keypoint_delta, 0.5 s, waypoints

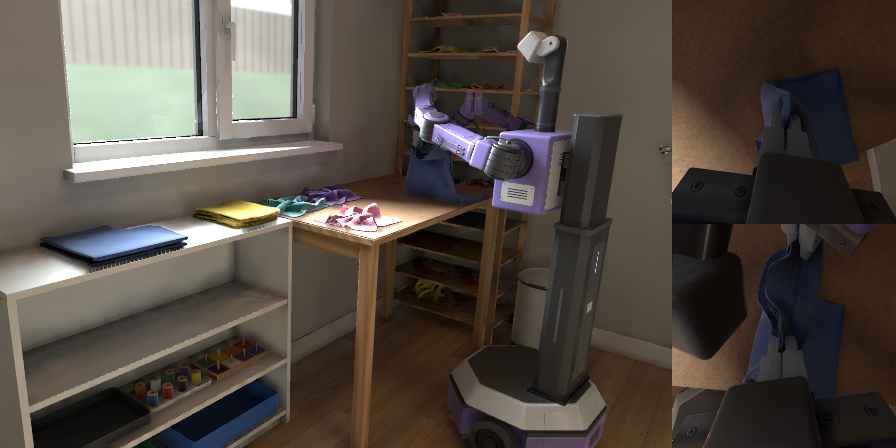R 442 237 2172, -37 83 41, 31 -31 90, 5. L 344 236 2252, -2 93 37, 90 -14 40, 7. Base. Camera 1243, 1 25 97, 100 -3 0

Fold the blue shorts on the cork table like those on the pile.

R481501487495497498490501490 L475500478490500498499499499 B500500463
